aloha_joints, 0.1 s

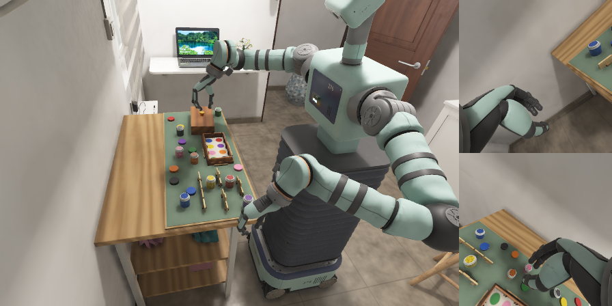R joints 71 50 -42 112 99 -115 111, 503 -109 267, -13 19 -97, 99 -4 -14, 21, tips 13 23 105, 20 56 105, 5 56 105. L joints 18 75 -16 127 70 -88 85, 443 351 147, 0 0 -100, -98 -20 0, 21, tips 13 -23 105, 20 -56 106, 5 -56 105. Torso joints 250. Base. Camera 617 729 695, -20 -77 -60, -98 21 6
[0.313, 1.317, -0.277, 2.211, 1.221, -1.539, 1.491, 0.26, 0.013, -0.023, 0.105, 0.020, -0.056, 0.106, 0.005, -0.056, 0.105, 1.245, 0.877, -0.741, 1.962, 1.729, -2.000, 1.943, 0.26, 0.013, 0.023, 0.105, 0.020, 0.056, 0.105, 0.005, 0.056, 0.105, 0.250, 0.000, 0.000, 0.000]

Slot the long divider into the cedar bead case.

[0.308, 1.317, -0.276, 2.212, 1.217, -1.534, 1.489, 0.26, 0.013, -0.022, 0.104, 0.020, -0.056, 0.106, 0.005, -0.056, 0.105, 1.318, 0.631, -0.915, 1.740, 1.524, -1.896, 1.944, 0.26, 0.013, 0.023, 0.104, 0.020, 0.055, 0.105, 0.005, 0.056, 0.105, 0.251, 0.000, 0.000, 0.000]
